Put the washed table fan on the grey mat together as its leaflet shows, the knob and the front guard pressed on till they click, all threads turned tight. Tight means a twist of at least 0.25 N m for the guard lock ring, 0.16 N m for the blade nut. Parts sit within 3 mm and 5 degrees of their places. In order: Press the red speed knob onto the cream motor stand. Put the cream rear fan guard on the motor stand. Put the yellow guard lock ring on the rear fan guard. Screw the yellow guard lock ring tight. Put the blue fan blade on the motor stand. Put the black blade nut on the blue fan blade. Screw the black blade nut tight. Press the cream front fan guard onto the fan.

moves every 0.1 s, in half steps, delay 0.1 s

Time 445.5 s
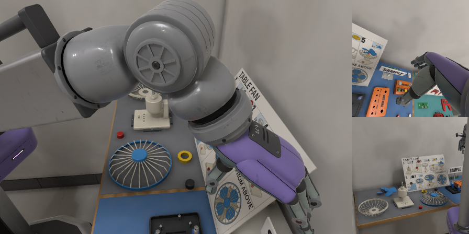C538 R524569296500600500596500473093t515490622i521603619m504605623r487605619l472601598e474528307

R498498499
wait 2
R496500499e498500499
Re497498501
Re498496499
Re500498500
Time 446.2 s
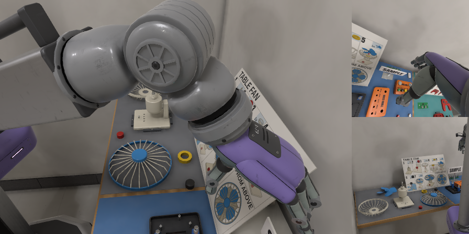C538 R524569296500600500596500473093t515490622i521603619m504605623r487605619l472601598e474527307

R498500499e500498500
Re498496499
Re497494501
Re496492499
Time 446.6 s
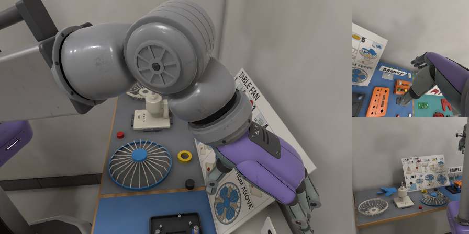C538 R524569296500600500596500473093t515490622i521603619m504605623r487605619l472601598e473527307

Re497494501
R498498499e497494501
Re497494501
R498496499e499494502
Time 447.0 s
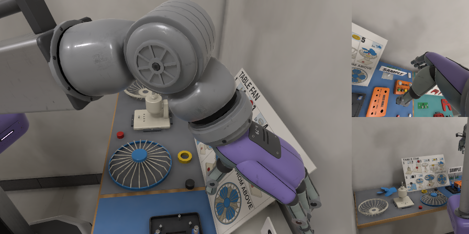C538 R524569296500600500596500473093t515490622i521603619m504605623r487605619l472601598e473525307

hold
R496496499e497496501
hold
hold
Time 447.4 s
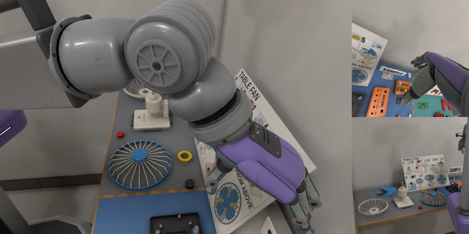C538 R524569296500600500596500473093t515490622i521603619m504605623r487605619l472601598e473525307

hold
hold
Ri501500500r500493502l500499501
R498498499i502500500m501500500r500469502l501484506
Rm502500500r502440484l505455503
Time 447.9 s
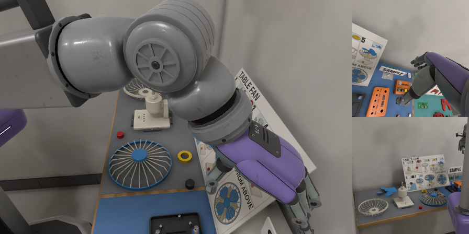C538 R524569296500600500596500473093t515490622i522603619m504605623r487594622l472597601e473525307

Rm502500500r503438461l508440484
Ri501500500r501461458l507453470
Rr501488478l505477474
Rr501498492l502493485
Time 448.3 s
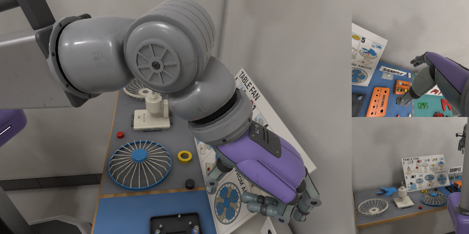C538 R524569296500600500596500473093t515490622i524603619m506605623r490532582l479535579e473525307

Rr501499496l502497493
R493504512500502500500t500504500i500497501m500497500l502499495
R488516534500508500500t500507500i500494502m500493500
R481528557500514500500t500510500i500492503m500490500
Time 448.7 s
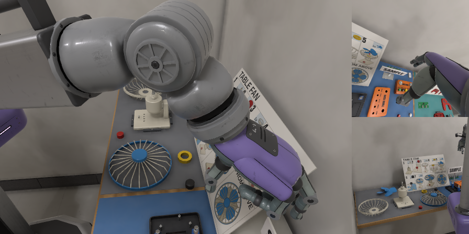C538 R523570299500600500595500470092t515494622i524600620m506602623r491531578l481532571e472526311

R476538576500520500500t500510500i500492502m500489500
R474544588500522500500t500510500i500491502m500489500
R472546592500522500500t500511500i500490501m500489500
R471546590500522500500t500510500i500490501m500489500
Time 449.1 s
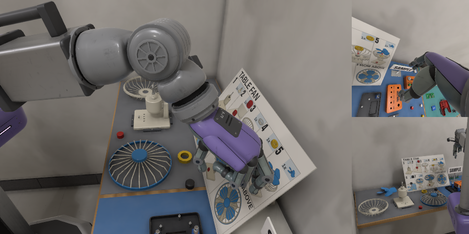C538 R518580317500600500590500456067t515507622i524589623m506588623r491531578l481532571e467535329

R468546588500522500500t500507500i500490500m500490500
R463546589500522500500t500506500i500490500m500495500
R461544588502522501500t500505500i500496500m500495500
R460544585502522501500t500506500i500496500m500496500
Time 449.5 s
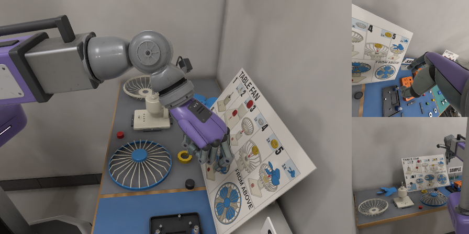C538 R511590336500600500581500441047t515516622i524577623m506578623r491531578l481532571e461543349

R457544582500520500500t500501499i500496500m500495499r500500499l501500499
R453544583500520500500t501517495i499486498m500488496r500499497l501499497
R451542582502520501500t500498500i500499500m501500500r500501500l501500500
R448542579502520501500t500498501i500504500m500504501r500500501
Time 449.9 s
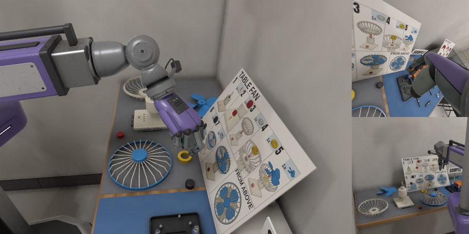C538 R501600354501600500571499430028t516526620i523568622m506569621r491531577l482532569e454552367

R443542579502520501500t499494502m500506502
R441542579501520503500
R441540574501520503500
R436540575502520501500
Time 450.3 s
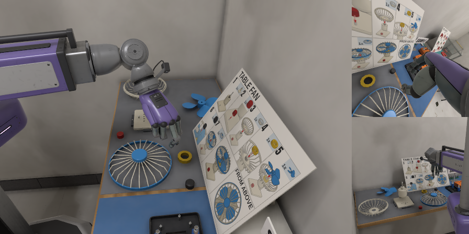C538 R491608370501600500561499421040t515520622i524575623m506575623r492531578l482532570e447557379

R435538572502518501500
R433538571501518503500
R430538568501518503500
R428536567501516503500
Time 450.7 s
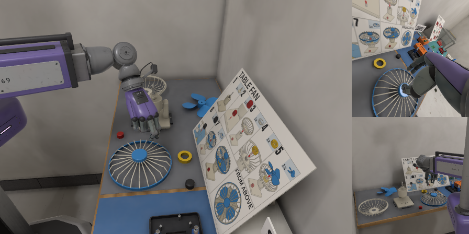C538 R475618387501600499547499412041t515520622i524575623m506575623r492531578l482532570e436566397

R428536567501516503500
R428536567503518503500
R426538567503518503500
R429536566501516503500
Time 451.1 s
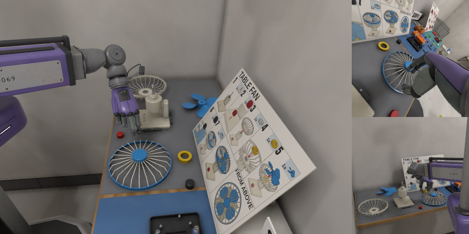C538 R459626402501600499536499407041t515520622i524575623m506575623r492531578l482532570e426573411

R432534562501516503500
R441528555503514503500
R457522542503512503500
R474514525
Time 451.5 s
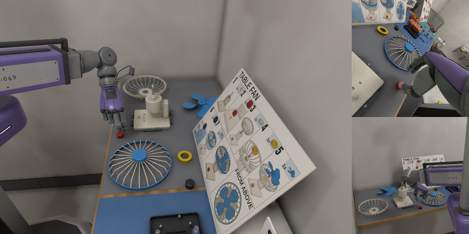C538 R448632413501600499527499404041t515520622i524575623m506575623r492531578l482532570e420577420

R490506509501502503500
hold
R501498498
hold
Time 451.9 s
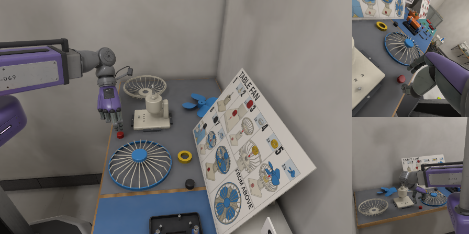C538 R446633415500600500525500403041t515520622i524575623m506575623r492531578l482532570e418578423

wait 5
R499498497
hold
hold
hold
R501516492
R501534485
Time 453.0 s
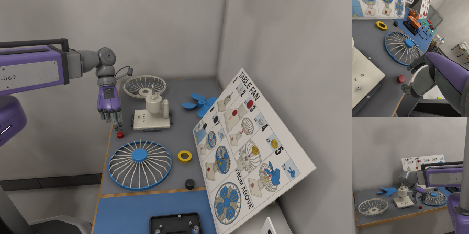C538 R446634415500600500525500403041t515520622i524575623m506575623r492531578l482532570e418579422

R502540488
R501536492
R500530496
R499524497
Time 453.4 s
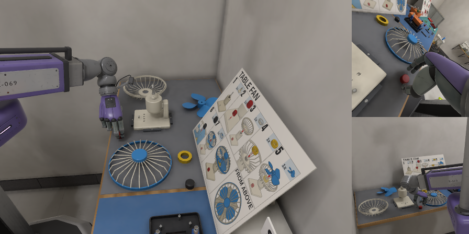C538 R446643413500600500525500403041t515520622i524575623m506575623r492531578l482532570e419586421

R500514500
hold
hold
R499498497
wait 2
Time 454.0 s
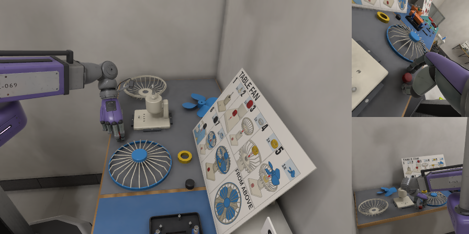C538 R446644413500600500525500403041t515520622i524575623m506575623r492531578l482532570e419587421

hold
Rt500504500i500498500m500496500
Rt500508500i500494500m500493500
Rt500510500i500491500m500490500
Rt500510500i500490500
Rt500504500i500496500m500495500
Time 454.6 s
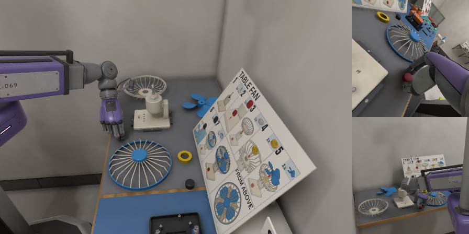C538 R446644413500600500525500403024t515528622i524568623m506567623r492531578l482532570e419587421

Rt500500499m500499500
Rt501508497i499497499m500496498r500500498l501500499
Rt502516494i499493498m500492497r500499496l501499496
Rt502521492i499490497m499490496r500499496l502499496
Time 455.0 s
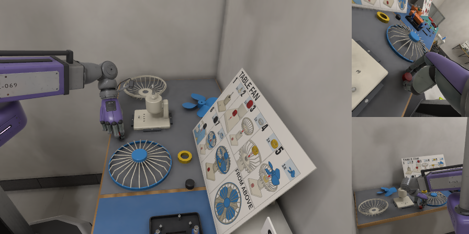C538 R446644413500600500525500403021t515529622i524566623m506564623r492531578l482532570e419587421

Rt502516494i499491498m499493497r500499496l502499496
Rt501512497i499493499m500494498r500499496l502500496
Rr500499496l501499496
Rr500499496l501499496
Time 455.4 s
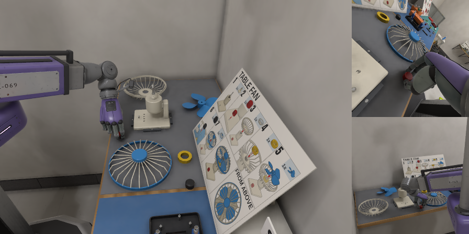C538 R446644413500600500525500403018t515532621i524566623m506563622r492530574l483531564e419587421

Rt501512496r500499496l500499496
Rr500499496
R500486500r500499496l500501498
R500462500r500500496
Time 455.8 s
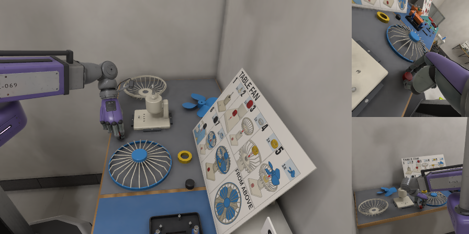C538 R446644413500600500525500403018t515532622i524566623m506563623r492528568l483530559e419587421

R506450519
R513452552500502500500t501513495i499492498r500500497l500501499
R520458578t502515494i498491498m500493497r500500497
R523464587500502500500t502517493i498490497m499492496
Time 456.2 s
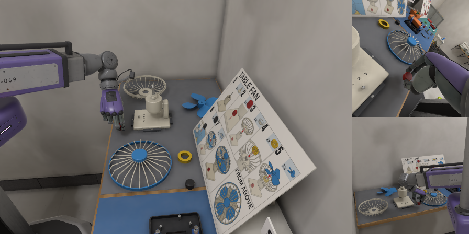C538 R447636418500600500524500403018t515532621i524565623m506563623r492528566l483531557e420580426

R530478579t502518493i498489497m499491496r500501498
R544496559
R548508537502502501500m500492497
R543514516
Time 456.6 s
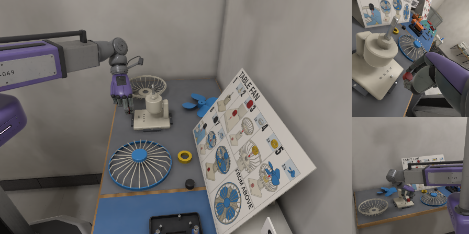C538 R454631435500600499523499403017t515532621i523565623m506563622r492529564l483531556e428577442

R529512502
R511506498
hold
hold
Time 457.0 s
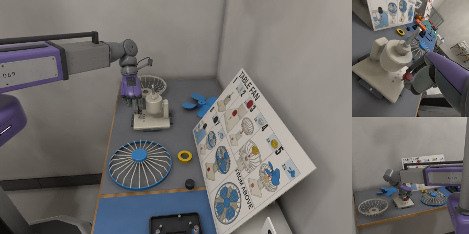C538 R461634437499600500522500402017t515532621i523565623m506563622r492529564l483531556e435579444

hold
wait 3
R501500498
R501504498t501517493
R501508498
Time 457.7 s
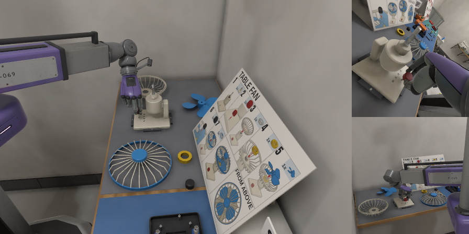C538 R461634437500600500522500403017t515532621i523565623m506563622r492529564l483531556e435580444

R498508499
R498508499
R501508498t501514496i499491498m500494498
R501508498t501511497i499492499m500495499
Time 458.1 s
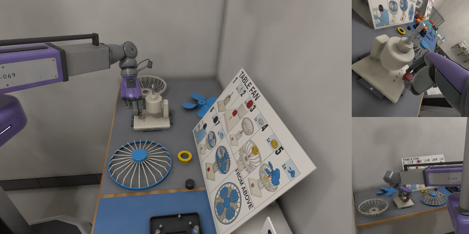C538 R461636437500600500522500403017t515532621i523565623m506563622r492529564l483531556e435582444

R501508498i499492498
R498510499
R499510497
R499510497
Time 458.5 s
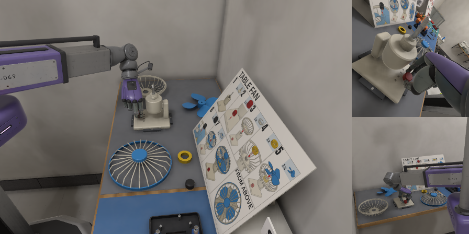C538 R461638437500600500522500403018t514531621i524565623m506563623r492529564l483531556e435583444

R501510498
R500510500
R500508500
R501508498
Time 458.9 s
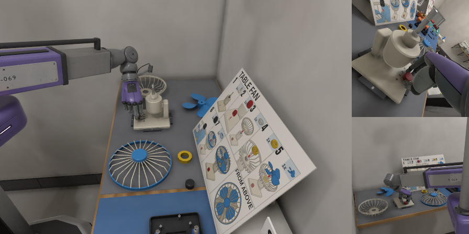C538 R461641437500600500522500403017t514531621i524565622m506563623r492529564l483531556e435586445

R501512498t502514495m500494497
R501496498t502516494i499491498m500493497
R501496498m500494497
hold
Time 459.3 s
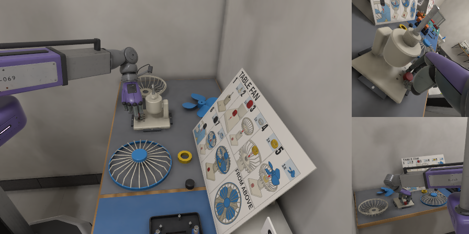C538 R461641437500600500522500403017t514532621i524565622m506563622r492529564l483531556e435586444

Rt503515495i498491498m500493497
hold
hold
Rt502508498i499495499m500496499
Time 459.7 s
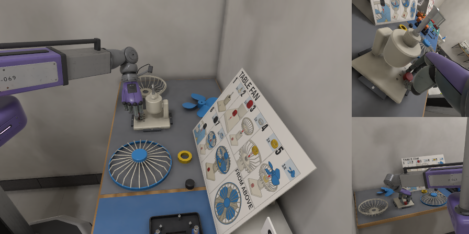C538 R461641437500600500522500403017t514532621i523564623m506563622r492529564l483531556e435586444

Rt499500500i501500500m500501500r500499500
Rr500500499
Rt500500499i500501500m500501500r500501500
Rt501500500m500501500r500501500
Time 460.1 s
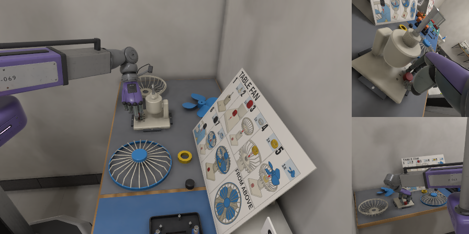C538 R461641437500600500522500403020t513530622i524565623m506564622r492529564l483531556e435585444

R498496499t501499500i500502500
R498484499t501495500i500505500m500505500
R500472500t501492500i500507500m500508500r499500503l499501504
R497472509r499502506l500500506
